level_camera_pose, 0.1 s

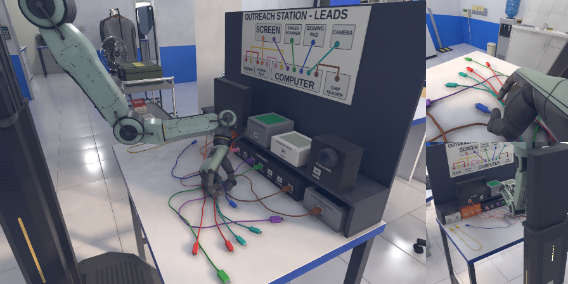R 33 533 747, 30 89 -35, -76 0 -65, 11, tips 22 35 129, 23 77 130, 8 53 89, -13 49 80. Camera 566, -1 42 91, 100 1 0
R508633437530589465424500435011t500500500i500500500m500500500r500500500

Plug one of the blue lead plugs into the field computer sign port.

R509634436530589465424500436011m500499499
